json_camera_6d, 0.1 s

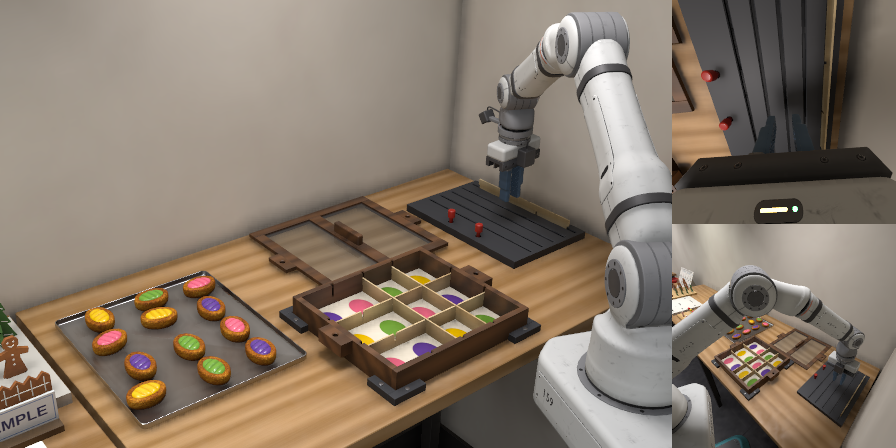R 364 -65 1852, 2 88 48, 79 -31 53, 22. Base. Camera 869, 1 -89 -46
{"arm": {"position": [0.364, -0.065, 1.852], "rotation": [-0.611, -0.369, 0.700, 0.791, -0.307, 0.528], "gripper": 0.022}, "base": [0.000, 0.000, 0.000]}

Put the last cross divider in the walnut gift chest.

{"arm": {"position": [0.390, -0.078, 1.892], "rotation": [-0.607, -0.374, 0.701, 0.794, -0.318, 0.518], "gripper": 0.022}, "base": [0.000, 0.000, 0.000]}
